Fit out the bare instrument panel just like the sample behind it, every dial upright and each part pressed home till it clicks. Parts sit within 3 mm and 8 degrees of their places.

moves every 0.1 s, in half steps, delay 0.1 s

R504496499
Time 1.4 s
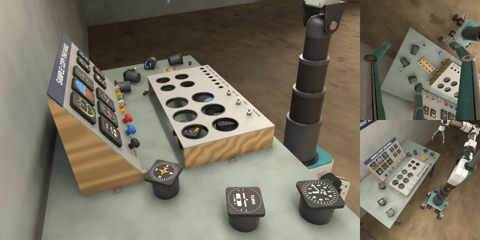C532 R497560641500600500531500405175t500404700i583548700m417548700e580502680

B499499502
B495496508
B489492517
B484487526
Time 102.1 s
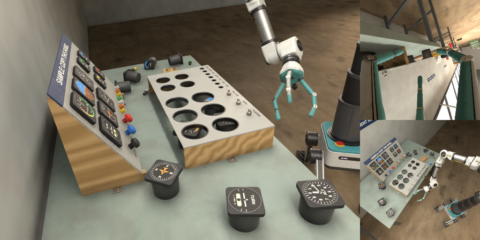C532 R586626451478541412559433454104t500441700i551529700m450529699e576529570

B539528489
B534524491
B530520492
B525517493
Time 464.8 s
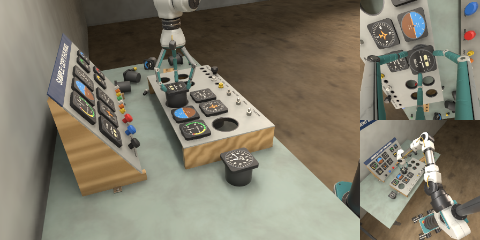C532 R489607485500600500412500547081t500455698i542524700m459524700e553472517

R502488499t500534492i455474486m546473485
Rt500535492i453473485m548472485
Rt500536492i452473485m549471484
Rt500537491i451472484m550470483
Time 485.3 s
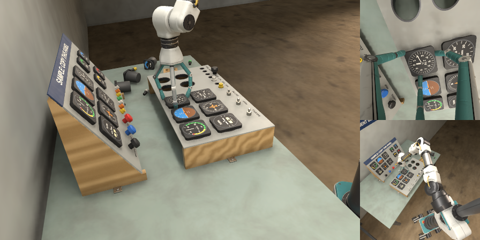C532 R487625486500600498588499453088t500448698i542526698m457526699e546485511

R504522499
R506508498e501510504
R506494498
R506484498
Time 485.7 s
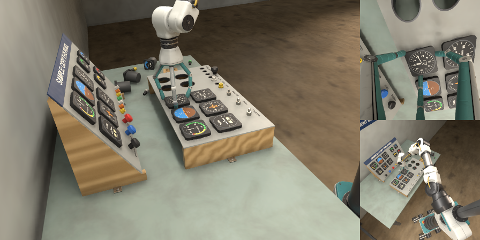C532 R486624486501600498588498453088t500449698i542527698m457527699e546486512

R504482499
hold
hold
hold
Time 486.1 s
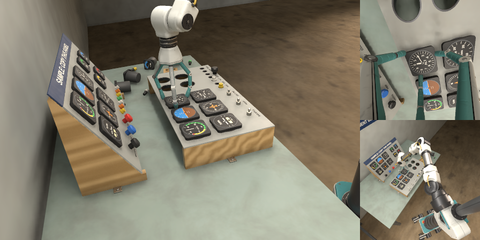C532 R486624486501600498588498453088t500450698i543527699m457527699e547484513

R506490498t500535494i457473488m543473488
R506492498t500512499i485491498m515491498
Rt500499500i500501500m500501500
R506488498t500499500i501501500m499501500
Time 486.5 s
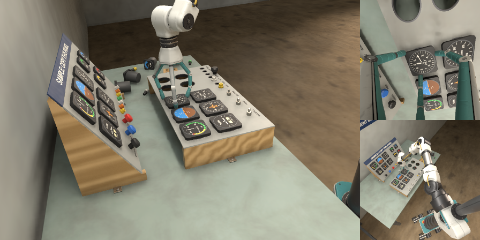C532 R486624486501600498588498453091t500448698i544528699m456528700e547484513

R506468498t500499500i501501500m499501500
R506448498t500509501i492492500m508492500
R504436501t500519499i478485497m521485497
R504436499t500520498i477485496m523485496
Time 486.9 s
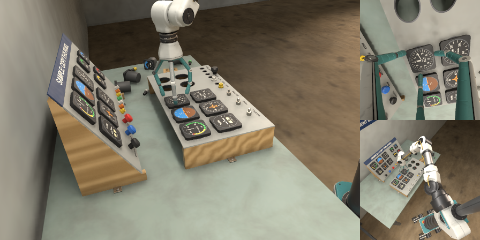C532 R487617486501600498588498453069t500458698i534520698m465520699e549481516

R502454499t500499501i502501501m498501501
Rt500497502i507503503m494503502
R502490499t500502502i501501503m499501502
Rt500504501i496498501m504498501
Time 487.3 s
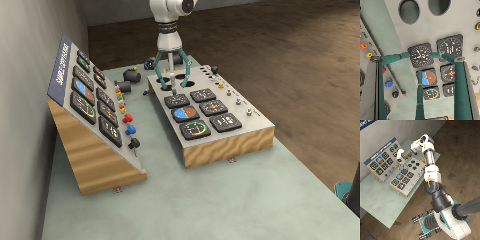C532 R487612486501600498588498453059t500463699i531518699m469518699e551479518

Rt500504500i496498500m504498500
Rt500511498i487492497m512493497
Rt500502500i499499500m501499500 B497499499
R504498499t500499501 B490499495
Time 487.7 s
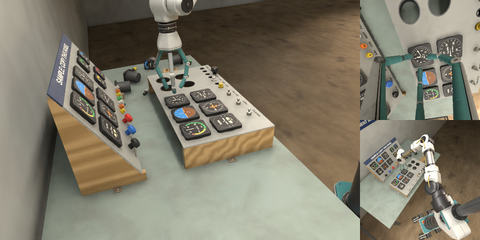C532 R487612487501600498588498453038t500472699i521512698m479513698e551479518

Rt500497501 B478499490
B466499484
B456499479
B448500475
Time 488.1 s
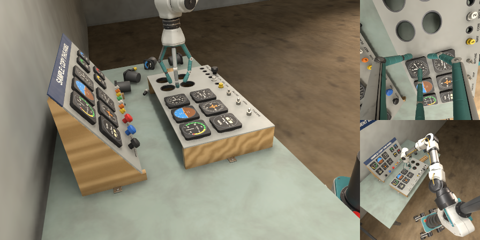C532 R492612507501600498586498449049t500469700i527515700m474515700e558479536

B440500472
B435500470
B433499468
B433499468
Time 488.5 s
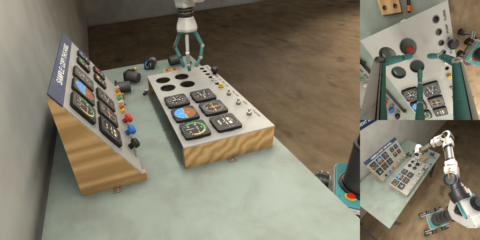C532 R506612549501600498581498442049t500469700i527515700m474515700e575479572

B435499469
B439500471
B446500473
B454500477
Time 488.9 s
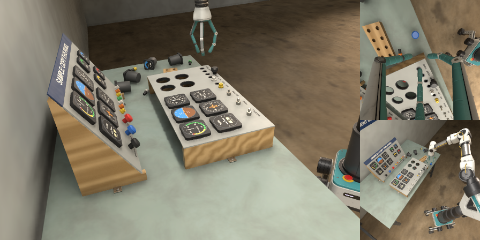C532 R524612589501600497576498435049t500469700i527515700m474515700e594478605

B463499482
B473499487
B485500493
hold
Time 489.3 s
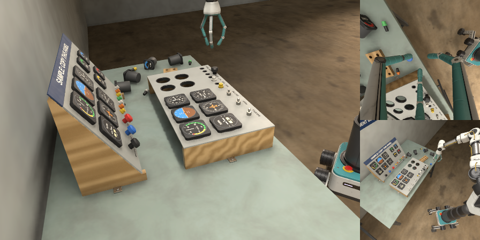C532 R534612607500600497573498432049t500469700i527515700m474515700e604479620

hold
hold
hold
hold
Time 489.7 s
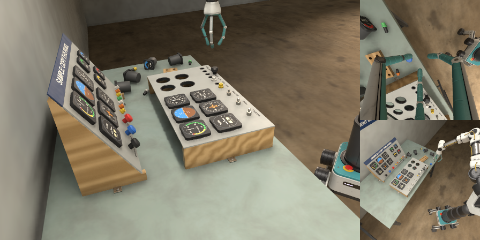C532 R534612606501600498573498432049t500469700i527515700m474515700e604479620

R500498465500504500500
R495496426500508500500
R493496392502512499500
R492494379502516501500
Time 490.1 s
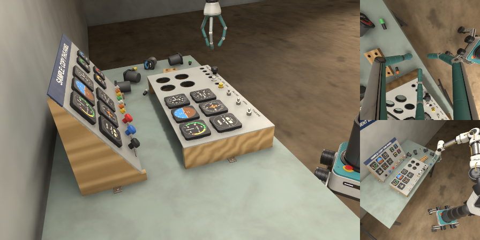C532 R533612597501600498571498430049t500469700i527515700m474515700e602479618

R493496385502514501500
R495496397500514500500
R495496399500512500500
R495496397500514500500
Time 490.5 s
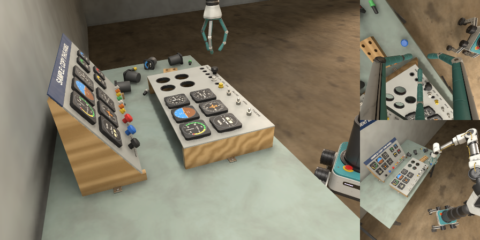C532 R531612580501600499565499424049t500469700i527515700m474515700e597482614

R495496399500512500500
R494496402501512502500
R494496393501514502500
R494498381501516502500
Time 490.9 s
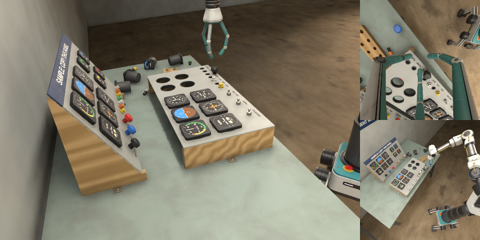C532 R530611563500600499559500420049t500469700i527515700m474515700e592486610

R494508389500514500500
R496520409500510500500
R498520444500506500500
R501514468500504500500
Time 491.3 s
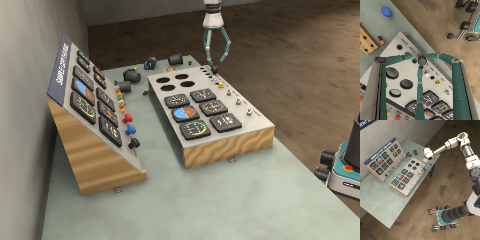C532 R529614548500600500554500416049t500469700i527515700m474515700e586493603

hold
R503500495
hold
hold
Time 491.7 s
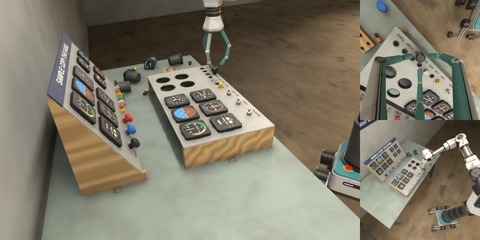C532 R529615546500600500553500415049t500469700i527515700m474515700e586494602

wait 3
R504498501
R505498503
hold
hold
R504496501
hold
hold
R506516505
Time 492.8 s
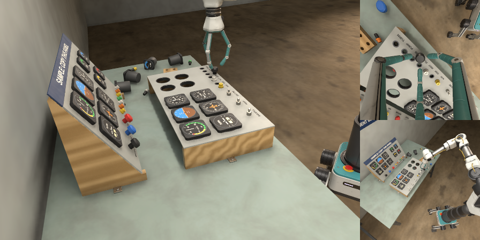C532 R529615546500600500553500415049t500469700i527515700m474515700e586494602

R508532506t500503500i497498500m503498500
R508534506t500509500i492496500m507496500
R507522504t500512500i489494500m511494500
Rt500512500i489494500m511494500
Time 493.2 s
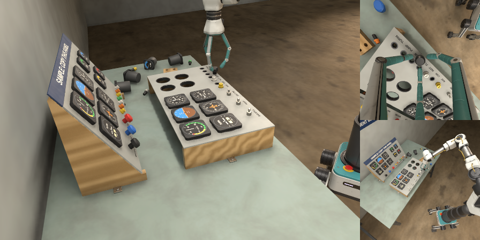C532 R529619547500600500553500415036t500475700i521512700m479512700e585495601

R504502501t500503499i496498499m504498499
R504500501t500511495i485491493m515491493
Rt500521491i472484487m527484487
Rt500526490i467481484m533481484
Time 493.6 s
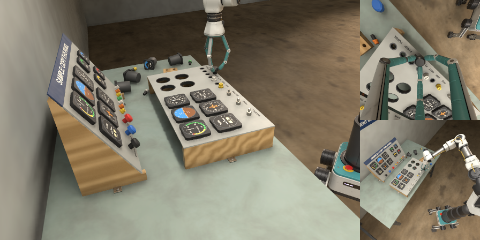C532 R530620547500600500553500415026t500480698i517510699m483510699e585496601

R504494499m532482485
R508472483t500524491i468480484
R511452466
R516450441
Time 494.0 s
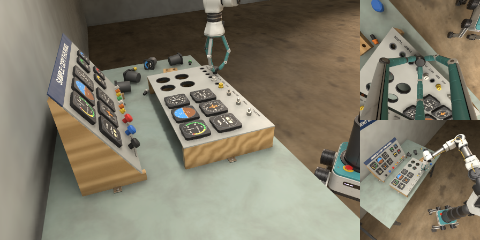C532 R530619546500600500553500415025t500482698i516510699m483510699e585495602

R521464421
R527480392
R529486371
R531488364
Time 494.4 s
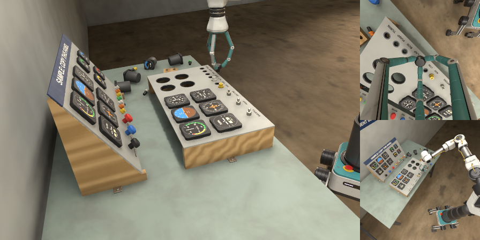C532 R533613532500600500553500415025t500482698i516510699m484510699e582499597

R530490374
R527490386
R527490394
R527490386e473540429
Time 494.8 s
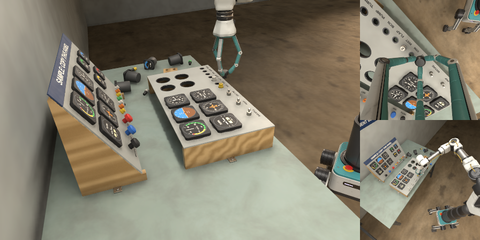C532 R537612512500600500553500415025t500482698i516510699m484510699e577507587

R529490379
R528490381
R525490393
R526490390
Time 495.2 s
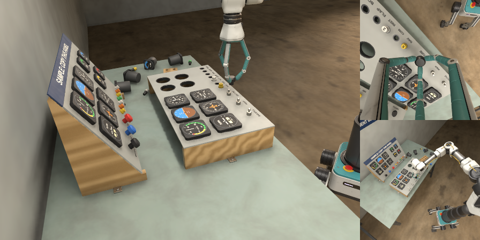C532 R541611493500600500553500415025t500482698i516510699m484510699e573514574

R529490379
R534488361
R534490352
R531500370t500523492i468479484m532482485
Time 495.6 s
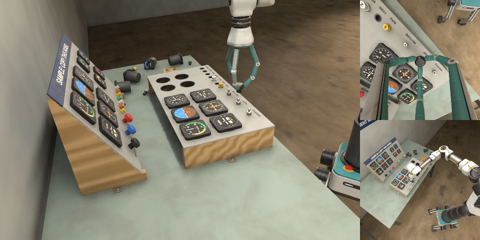C532 R545610473500600500553500415025t500482698i516510699m484510699e571520557

R525508399
R517512439
R511508467
R506502486
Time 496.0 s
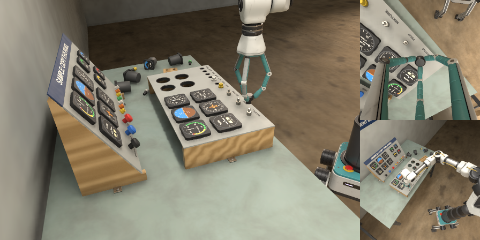C532 R549611457500600500553500415025t500482698i517510699m484510699e572524545

hold
hold
hold
hold
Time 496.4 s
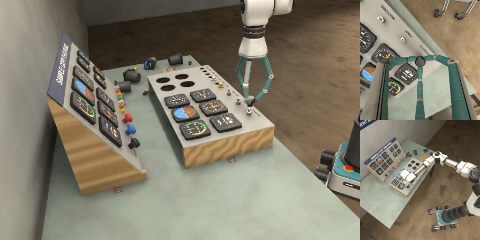C532 R549612455500600500553500415025t500482698i517510699m484510699e572525544

R502510499496500501500t500534486i454472473m545474474
R500524500494500500500t500537483i451470469m549472470
R500536500t500538483
R501540502i450469468e504510499
R502542499t500537484
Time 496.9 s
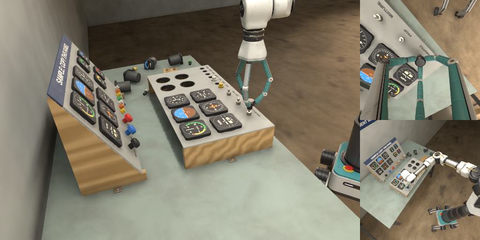C532 R549616455500600498553498415024t500482697i516510699m484510698e572526545

R504540499
R504540501i451469469
R502536499t500539482i451471470m548472471
R502524499
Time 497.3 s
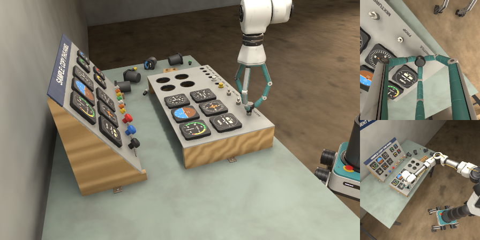C532 R549618455500600496553497415024t500481697i517509698m485509697e572527544

R504510501
R504498501
R504488501
R504486501
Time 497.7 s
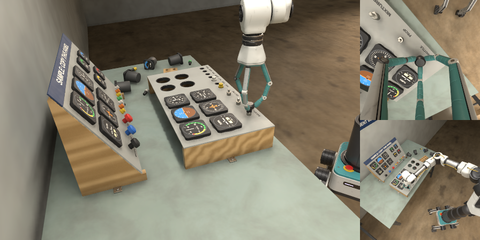C532 R549618455500600497553497415024t500482697i517510698m485510698e572526545

hold
hold
hold
R504492501t500520493i473484489m526485489
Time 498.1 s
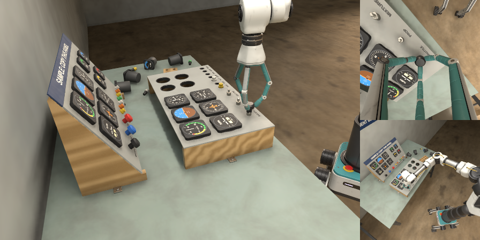C532 R549617455501600497553497415024t500482697i517510698m484510698e572526545

R506494500t500501500i500500501m501500500
Rt500499500i501500500m499500500
R506490500t500499499i501501499m499501499
R504472501t500499499i501501499m499501499
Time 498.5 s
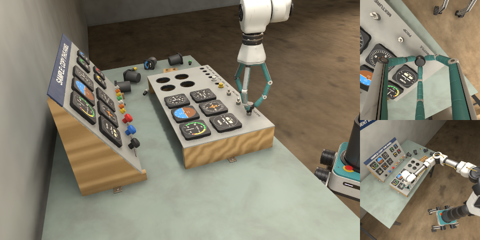C532 R549617455500600497553497415029t500479697i519511699m482511699e572526545

R504448501t500501500i499500500m501500500
R503436503t500495501i506503501m494503501
R505436503t500486502i511506501m488506501
R505456503t500481502i516509501m484509501
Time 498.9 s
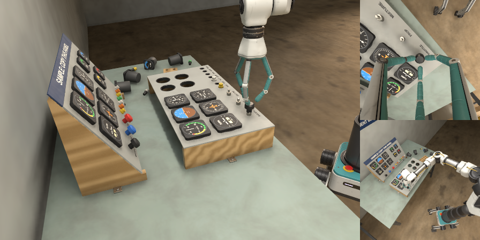C532 R549610455500600497553497415037t500475698i522513699m479513699e571523547

R502474501t500480501i517509500m483509500
Rt500482500i516509500m484509500
Rt500482500i515509500m484509500
Rt500483500i515509500m485509500
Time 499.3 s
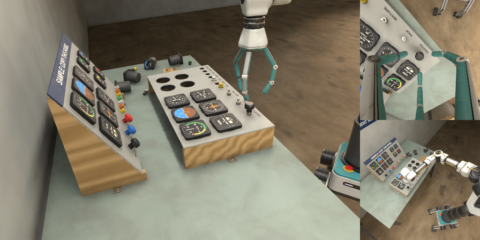C532 R549606456500600497553497415088t500448699i543525699m457525699e571522547

Rt500483500i515509500m485509500
Rt500484500i515508500m485509500
Rt500484500i515508500m485508500 B500498504
Rt500484500i514508500m486508500 B500491515
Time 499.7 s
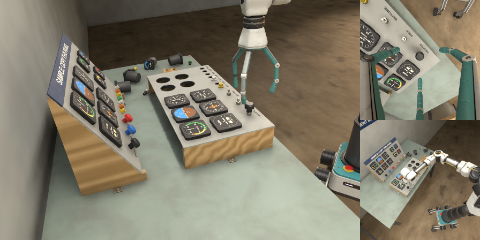C532 R549606456500600497553497415135t500425699i563536700m437537700e571522547

Rt500484500i514508500m486508500 B500482529
Rt500487500i513508500m487507500 B500472543
B500465556
Rm497502500 B501459565
